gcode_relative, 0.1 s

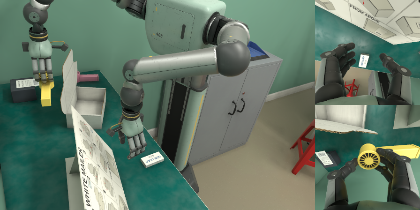R 575 -270 1099, 0 -1 -100, 56 83 -1, 47, tips 0 -30 145, 23 29 146, 0 35 147, -23 24 146. L 515 126 942, -1 0 -100, -22 -98 0, 60, tips 0 40 145, 23 -38 147, 0 -38 146, -23 -37 147. Base. Camera 1050 562 1622, -69 -44 -57, -60 79 12

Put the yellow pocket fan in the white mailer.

T1 G91 G1 X-17.7 Y15.4 Z-1.2 A0.5 B-0.1 C-1.2 S32.5
T2 G91 G1 X0.0 Y0.0 Z0.0 A0.0 B0.0 C0.0 S60.4
